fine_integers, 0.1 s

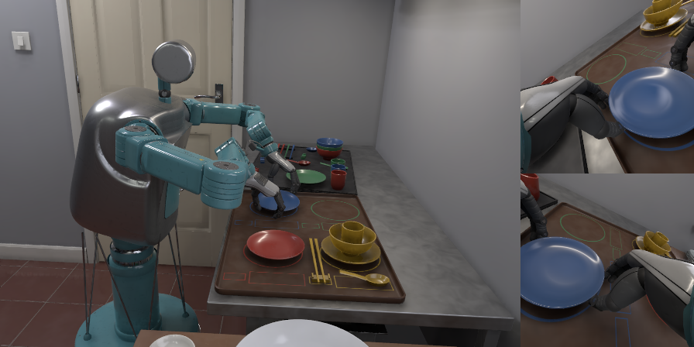R 468 -106 26, 5 25 -97, 94 -35 -4, 45, tips 22 17 125, 21 76 125, 4 78 125. L 513 49 27, -8 -25 -97, -99 16 4, 45, tips 23 -17 124, 22 -76 125, 4 -78 125. Base. Camera 469 -1244 553, -2 94 -34, 100 4 3
46791,-10566,2648,-24305,-16784,-2796,4478,2181,1699,12463,2128,7565,12510,417,7789,12518,51302,4919,2683,18865,-22174,2088,4468,2279,-1746,12392,2184,-7594,12486,422,-7834,12521,0,0,0

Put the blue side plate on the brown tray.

46724,-10777,4048,-24311,-16770,-2815,4419,2281,1699,12463,2140,7479,12478,420,7812,12514,51342,5327,4084,18898,-22129,2092,4592,2511,-1676,12417,2160,-7758,12487,425,-7856,12516,-2,19,-1
